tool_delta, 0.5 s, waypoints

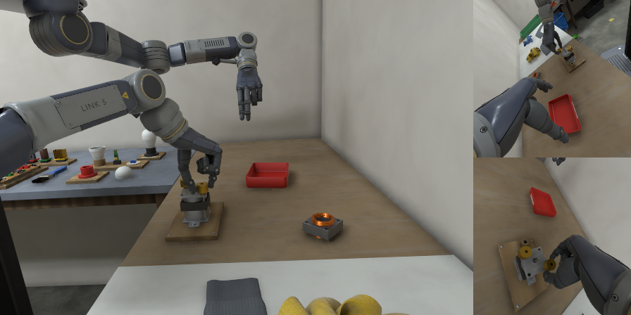R -90 226 626, 0 100 0, 79 0 62, 16, tips 15 26 124, 15 69 125, 6 44 66, -10 40 59, -22 41 53. L 19 119 955, 0 100 0, 3 0 100, 96, tips 15 12 123, 24 -105 124, 6 -106 125, -10 -40 66, -21 -39 60. Base. Camera 326, -2 26 97, 100 6 0

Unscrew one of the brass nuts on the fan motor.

R500501500499499620495t500503500i500496500m500500509r500500507l501498507 L500500500t500500500i499500500r500500500l500500501 B500500500
